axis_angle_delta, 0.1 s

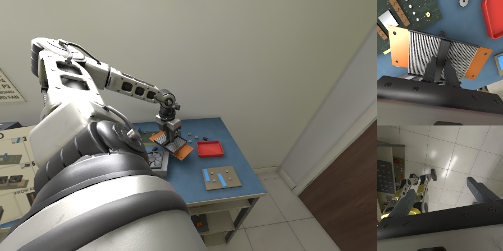R 280 -356 1143, 0 0 -100, 0 -100 0, 110. L 260 509 954, 0 1 -100, 32 -95 -1, 18. Base. Head 57 36. Camera 88 74 1362, 44 68 -58, 84 -54 0

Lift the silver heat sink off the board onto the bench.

right position: 0.0 0.0 0.0; rotation: 0.92 -0.37 0.11 0.1
left position: 0.2 -5.8 0.6; rotation: -0.03 0.02 -1.00 13.5; gripper: 0.0
base: 0.0 0.0 0.0
head: -0.2 0.0
